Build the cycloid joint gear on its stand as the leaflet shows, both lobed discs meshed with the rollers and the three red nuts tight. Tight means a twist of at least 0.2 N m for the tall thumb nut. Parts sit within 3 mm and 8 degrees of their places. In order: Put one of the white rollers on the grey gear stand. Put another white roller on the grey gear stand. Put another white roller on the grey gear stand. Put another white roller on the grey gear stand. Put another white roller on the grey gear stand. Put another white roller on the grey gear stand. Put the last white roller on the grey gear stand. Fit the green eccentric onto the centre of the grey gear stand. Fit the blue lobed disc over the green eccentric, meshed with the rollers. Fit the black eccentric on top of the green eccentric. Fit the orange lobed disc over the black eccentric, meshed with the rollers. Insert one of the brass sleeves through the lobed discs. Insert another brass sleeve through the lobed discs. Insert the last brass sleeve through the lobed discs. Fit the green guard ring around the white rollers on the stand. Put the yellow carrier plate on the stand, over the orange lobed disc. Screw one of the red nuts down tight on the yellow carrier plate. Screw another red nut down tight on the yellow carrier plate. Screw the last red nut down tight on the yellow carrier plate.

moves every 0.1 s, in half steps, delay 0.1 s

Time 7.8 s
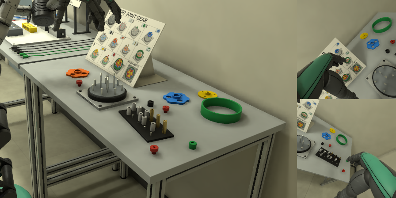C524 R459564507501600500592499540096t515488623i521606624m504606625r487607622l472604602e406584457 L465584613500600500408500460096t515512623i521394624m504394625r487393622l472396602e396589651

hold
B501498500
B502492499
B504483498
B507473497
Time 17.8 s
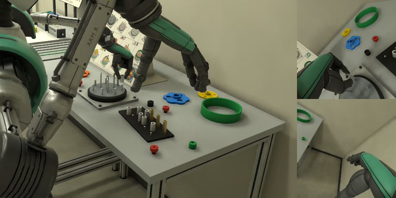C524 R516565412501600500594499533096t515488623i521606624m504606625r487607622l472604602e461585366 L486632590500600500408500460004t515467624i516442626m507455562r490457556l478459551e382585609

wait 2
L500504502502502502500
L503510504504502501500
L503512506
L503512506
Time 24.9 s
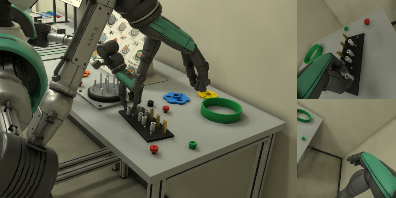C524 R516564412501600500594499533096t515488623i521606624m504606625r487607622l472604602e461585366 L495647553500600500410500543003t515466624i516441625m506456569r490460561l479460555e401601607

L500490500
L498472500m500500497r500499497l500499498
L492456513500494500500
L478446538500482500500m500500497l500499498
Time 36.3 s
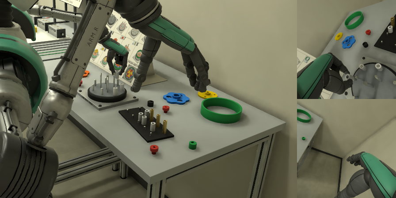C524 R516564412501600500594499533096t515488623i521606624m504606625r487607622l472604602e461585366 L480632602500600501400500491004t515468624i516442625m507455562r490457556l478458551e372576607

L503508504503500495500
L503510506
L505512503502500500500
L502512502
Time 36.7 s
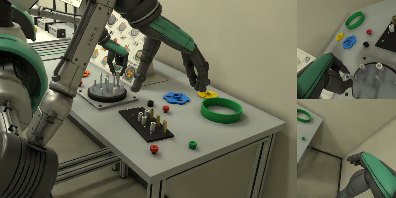C524 R516564412501600500594499533096t515488623i521606624m504606625r487607622l472604602e461585366 L481634603502600502400502491004t515468624i516442625m507455562r490457556l478458551e372576607

L500508498
hold
hold
hold
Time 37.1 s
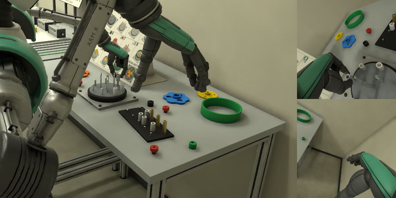C524 R516564412501600500594499533096t515488623i521606624m504606625r487607622l472604602e461585366 L481635602502600503400502491004t515468624i516442625m507455562r490457556l478458551e373576607

L498508500
L498516500
L498522500
L500520500
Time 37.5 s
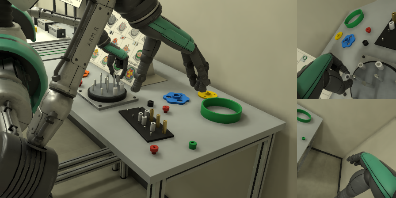C524 R516564412501600500594499533096t515488623i521606624m504606625r487607622l472604602e461585366 L481637603502600503400502491004t515468624i516442625m507455562r490457556l478458551e373576607

L500518500
L500512500
L500506500
hold
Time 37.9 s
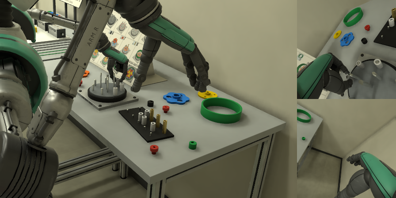C524 R516564412501600500594499533096t515488623i521606624m504606625r487607622l472604602e461585366 L481640603502600503400502491004t515468624i516442625m507455562r490457556l478458551e373577607

hold
Lt502492498i501508497
Lt500497499i500503499
Lt500501500i500499500
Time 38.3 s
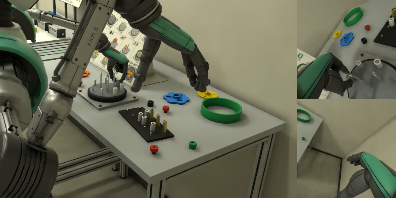C524 R516564412501600500594499533096t515488623i521606624m504606625r487607622l472604602e461585366 L481641603502600503400502491005t515468624i516442625m507455562r490457556l478458551e373577607

Lt500501500i500499500
Lt500502500i500498500
Lt500502500i500498500
Lt500506500i499493500m500500502r500501501l500501501
Lt500504500i499493500m500503504r500501502l501502503
Lm500502507r500502506l501502505
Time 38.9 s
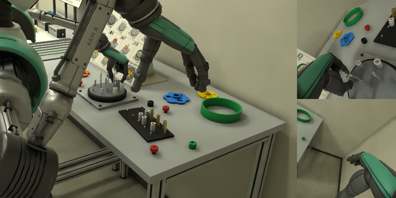C524 R516564412501600500594499533096t515488623i521606624m504606625r487607622l472604602e461585366 L481641603502600503400502491014t515474624i515435625m507455564r490458557l478460552e373577607

Lm500501504r500501504
L500494500m500500503r500503504
L500464498m500500502r500501505l500500502
L503432493
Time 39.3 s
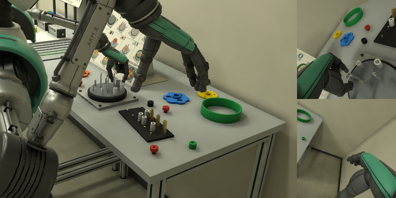C524 R516565412501600500594499533096t515488623i521606624m504606625r487607622l472604602e461585366 L481638603502600503400502491015t515474624i515432625m507457569r490461563l479461556e373576607

L514416473m500500502l500500502
L527424451498502500500m500500502l500500502
L541458427m500500502
L550496411498504502500m499500502e575558514
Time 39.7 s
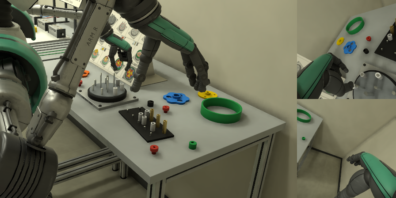C524 R516564412501600500594499533096t515488623i521606624m504606625r487607622l472604602e461585366 L486624594502600502400502492015t515474624i515432625m507457571r490460566l478461559e378580609

L555522404m499500502e587560510
L555528402498504500500e591560502
L553532402498504500500m500499502e594562493
L553530404498504500500
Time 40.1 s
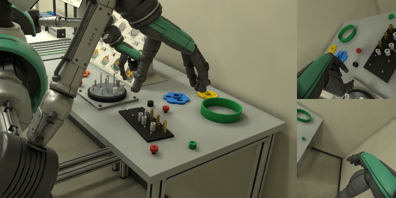C524 R516565412501600500594499533096t515488623i521606624m504606625r487607622l472604602e461585366 L497629574501600501400501494015t515474624i515432625m506457573r490460566l478461559e396593609

L552532405
L552532405500504500500
L548530409
L544526422498502500500
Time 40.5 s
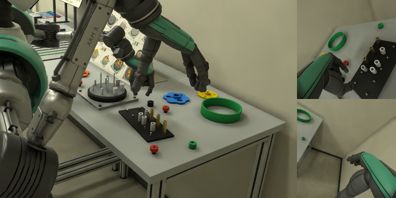C524 R516564412501600500594499533096t515488623i521606624m504606625r487607622l472604602e461585366 L508636555500600500400500497015t515474624i515432625m506457574r490460566l478461559e415603603

L527514451498502500500
hold
hold
L498500502
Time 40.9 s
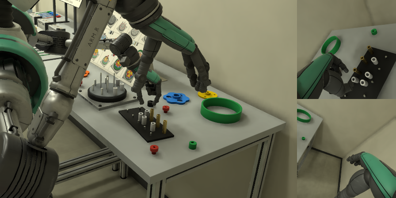C524 R516564412501600500594499533096t515488623i521606624m504606625r487607622l472604602e461585366 L511638549500600500400500498015t515474624i515432625m506457574r490460566l478461559e421606600

hold
hold
L500524500
L500544500
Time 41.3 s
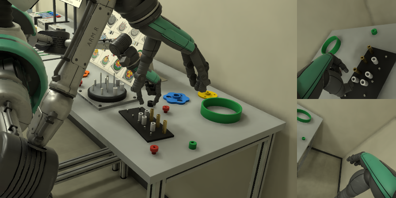C524 R516565412501600500594499533096t515488623i521606624m504606625r487607622l472604602e461585366 L511639549500600500400500498015t515474624i515432625m506457574r490460566l478461559e421607600

L498550500
L500536500
L500522500
hold
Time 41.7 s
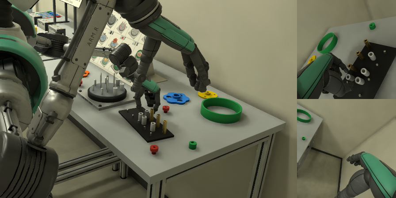C524 R516565412501600500594499533096t515488623i521606624m504606625r487607622l472604602e461585366 L511647549500600500400500498015t515474624i515432625m506457574r490460566l478461559e419609600

hold
hold
Lt500496500i500505500
hold
Lt500496500i500505500
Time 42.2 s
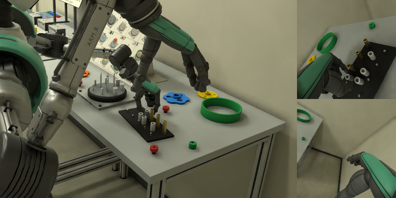C524 R516564412501600500594499533096t515488623i521606624m504606625r487607622l472604602e461585366 L511647549500600500400500498011t515472624i515435626m506457574r490460566l478461559e419609600

Lt500496500i500505500
Li500505500
Lt500497500i501506500
Lt500496500i501506500
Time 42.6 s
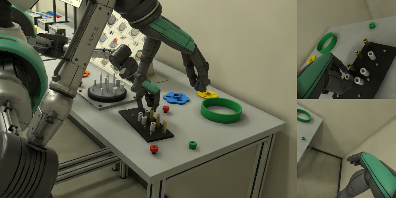C524 R516564412501600500594499533096t515488623i521606624m504606625r487607622l472604602e461585366 L511647549500600500400500498005t515469624i516440626m506456574r490460566l478461559e419609600

Lt501497499i501504498m500500499
Lt501492498i501507497m500500497r500500498l501500499
Lt501488496i501510495r500500497l501500497
Li501510497m500500497
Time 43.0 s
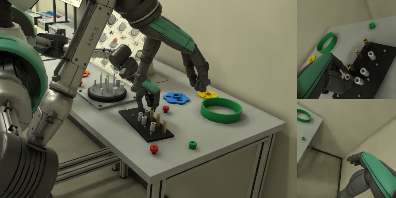C524 R516565412501600500594499533096t515488623i521606624m504606625r487607622l472604602e461585366 L511647549500600500400500498004t515468624i516442625m506456572r490460564l479461558e419609600

Li502510497m500500497r500500497l501500497
Li502511497m500500497r500500497
Lm500500497l500499498
L498488500m500500497r500500497l500500498
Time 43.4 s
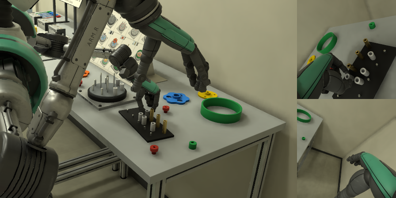C524 R516564412501600500594499533096t515488623i521606624m504606625r487607622l472604602e461585366 L511647549500600500400500498003t515467624i516441626m506456569r490460561l479460555e419609600

L498468500e503482506
L488452516500498500500m500500497r500499497l500499498
L470444541500494500500
L450448567500492500500m500500497
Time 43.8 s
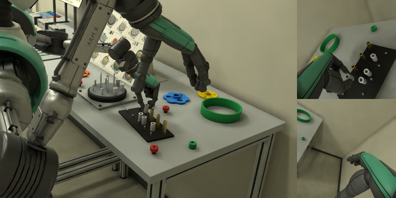C524 R516565411501600500594499533096t515488623i521606624m504606625r487607622l472604602e461585366 L509639553500600500400500496003t515467624i516442626m506456565r490459558l479459552e416605602

L440452579500490500500r499499499l500499499
L436460583500490500500
L436462583500488500500
L434464583500488502500t502490497m500499499r500499499
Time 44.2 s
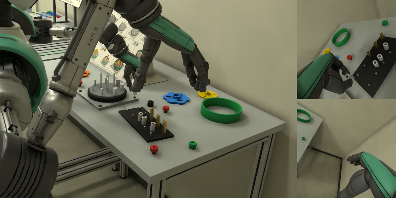C524 R516564412501600500594499533096t515488623i521606624m504606625r487607622l472604602e461585366 L496631569501600500401501489003t515467624i516442626m506456564r490459557l478458551e398595609

L436464583500490502500
L436464583500490502500
L437462585500490500500
L435464585500488500500
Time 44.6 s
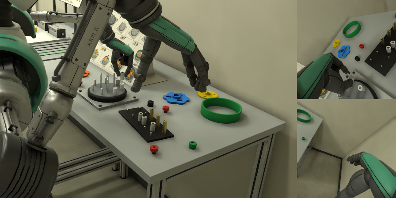C524 R516565412501600500594499533096t515488623i521606624m504606625r487607622l472604602e461585366 L483623585501600500402501481004t516467624i516442626m506455563r490458556l478458551e378580609

L435468585498488502500e412430470
L440492579498490502500e428448467
L450528569500492500500
L463552548500494500500
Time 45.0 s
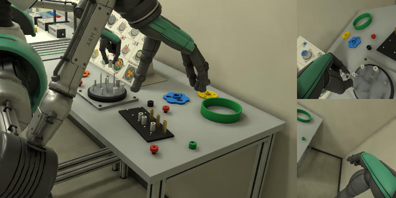C524 R516565412501600500594499533096t515488623i521606624m504606625r487607622l472604602e461585366 L471622601501600500403500474004t516467624i516442626m506455563r490458556l478458551e363568602

L480552526
L493542509
L498532500
L500520498
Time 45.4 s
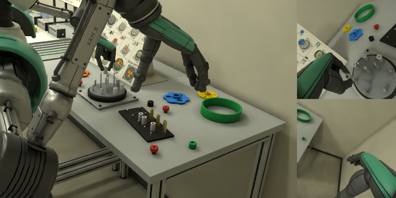C524 R516564412501600500594499533096t515488623i521606624m504606625r487607622l472604602e461585366 L468631605500600499404500473004t516467624i516442626m506455563r490458556l478458551e361567601

hold
hold
hold
L501504504504500499500
L503510506506500497500
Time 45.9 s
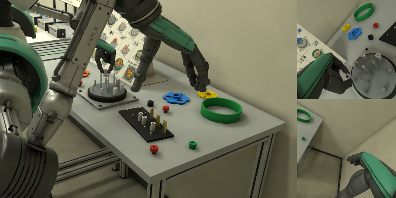C524 R516564412501600500594499533096t515488623i521606624m504606625r487607622l472604602e461585366 L468632605500600500404500473004t516467624i516442626m506455563r490458556l478458551e361567601

L503512506
L503512506502500498500
L500510502
L500510500
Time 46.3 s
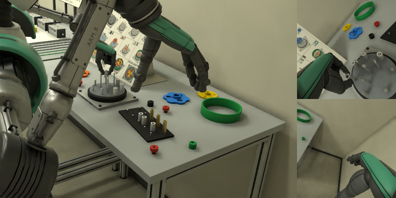C524 R516564412501600500594499533096t515488623i521606624m504606625r487607622l472604602e461585366 L469635606502600502404502473004t516467624i516442626m506455563r490458556l478458551e362567602

hold
hold
hold
L500508500
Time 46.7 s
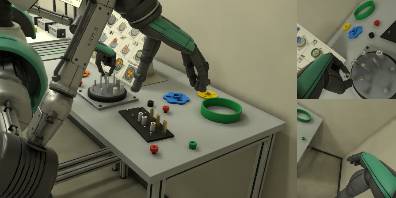C524 R516564412501600500594499533096t515488623i521606624m504606625r487607622l472604602e461585366 L469636606502600502404502473004t516467624i516442626m506455563r490458556l478458551e362567602

L498516498
L498520498
L498520500
L500518500
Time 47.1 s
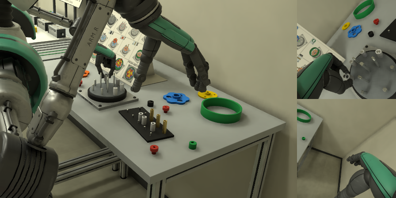C524 R516564412501600500594499533096t515488623i521606624m504606625r487607622l472604602e461585366 L468638606502600502404503473004t516467624i516442626m506455563r490458556l478458551e363568602

L500512498
L500506498
hold
hold
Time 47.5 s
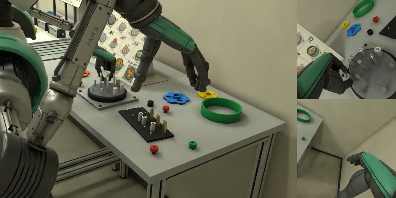C524 R516564412501600500594499533096t515488623i521606624m504606625r487607622l472604602e461585366 L468641606502600502404503473004t515467624i516442626m506455563r490458556l478458551e363568602

Lt501495499i501506498
Lt501500500i500501500
Lt500501500i500499500
Lt500502500i500498500
Lt500502500i500498500
Lt500503500i499498500
Lt500506500i499493499m500502503r500500503l500501501
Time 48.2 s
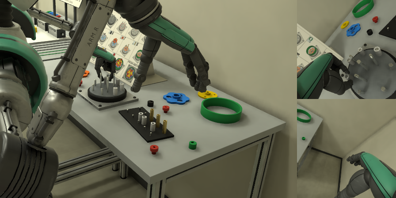C524 R516565412501600500594499533096t515488623i521606624m504606625r487607622l472604602e461585366 L468641605502600502404502473009t515470624i516438626m506455563r490458556l478458551e363568602

Lt500504500m500501504r500501504l501502505
Lm500501508r500503505l500501504
Li500498500m500499505r500501505l500501503
L500480502m500500503r500500504l500500502
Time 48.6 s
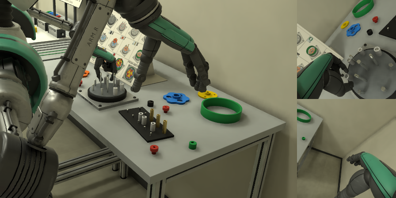C524 R516564412501600500594499533096t515488623i521606624m504606625r487607622l472604602e461585366 L468641605502600502404502473015t515474624i515432625m507456570r490460562l478460556e363568602

L500446502m500500502r500499503
L500418500m500500502r500500502l501500502
L500408498m500500502r500500502
L500406498m500500502l500500502
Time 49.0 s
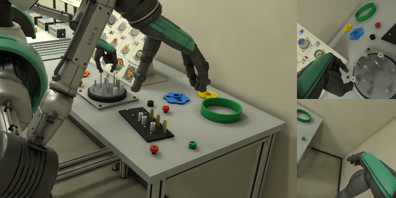C524 R516564412501600500594499533096t515488623i521606624m504606625r487607622l472604602e461585366 L468627606502600502404503473015t515474624i515432625m507456572r490460565l479460558e360565600

L500408500m500500502
L500428502
L500464500l501501501
L500490500
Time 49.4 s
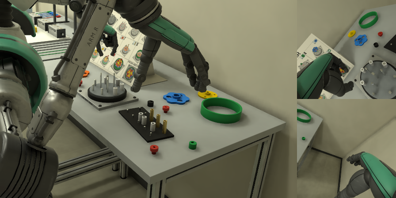C524 R516564412501600500594499533096t515488623i521606624m504606625r487607622l472604602e461585366 L468613606502600502404503473015t515474624i515432625m507456574r490459566l478461559e359565600

hold
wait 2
L506502497498502500500e503512506
L515506490496506499500e516522512
L527510481493512497500e523528517
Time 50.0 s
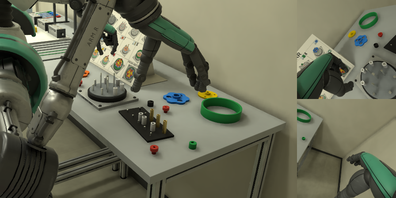C524 R516565412501600500594499533096t515488623i521606624m504606625r487607622l472604602e461585366 L469613605502600501404502474015t515474624i515432625m507456574r490460566l479461560e360567601

L538512472491518497500e536534523
L551516461489522498500e547538527
L560514448487528496500e561542529
L568518434487532496500
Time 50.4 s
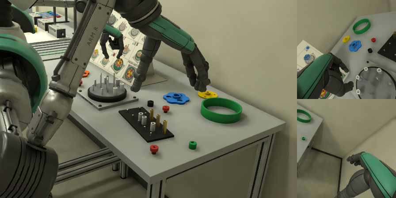C524 R516564412501600500594499533096t515488623i521606624m504606625r487607622l472604602e461585366 L478616599504600494401503486015t515474624i515432625m507456574r490460566l479461560e370575606

L577514423489538496500
L578512408491542497500e600544520
L581508396493546497500e609532513
L577502386497550494500e614522504
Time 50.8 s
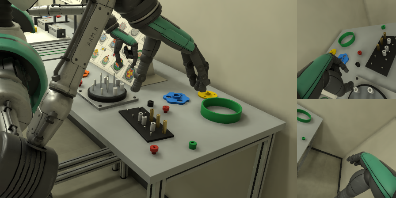C524 R516564412501600500594499533096t515488623i521606624m504606625r487607622l472604602e461584366 L493619582502599486401504514015t515474624i515432625m507456574r490460566l479461560e390583610

L572502379499552496500e620520493
L565498374503552495500e621510483
L555494376505550495500e614494476
L543496380509546494500e604486469
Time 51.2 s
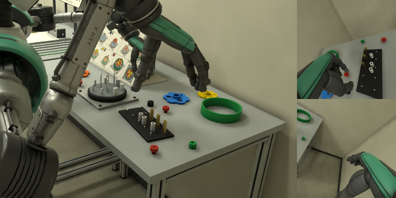C524 R516564412501600500594499533096t515488623i521606624m504606625r487607622l472604602e461585366 L508619557499599486413506549015t515474624i515432625m507456574r490460566l479461560e414585608

L535494389512542496500e594482465
L527496401512540496500e583480462
L519498414512534496500e567480465
L513498429510528496500e552482469
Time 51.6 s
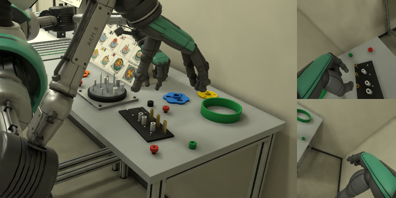C524 R516565412501600500594499533096t515488623i521606624m504606625r487607622l472604602e461585366 L515619536498600494431503573015t515474624i515432625m507456574r490460566l479461560e432581600

L508496448508522497500e540484473
L504498465506514497500e525488482
L501498482502508498500
hold
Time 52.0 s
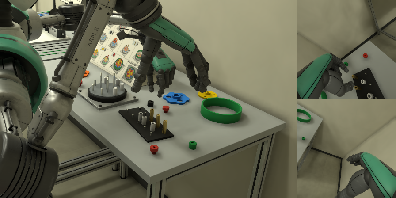C524 R516564412501600500594499533096t515488623i521606624m504606625r487607622l472604602e461584366 L517618526500600500442500581015t515474624i515432625m507456574r490460566l479461560e438579596

L500500500500500500500
hold
L500500500
L498514500
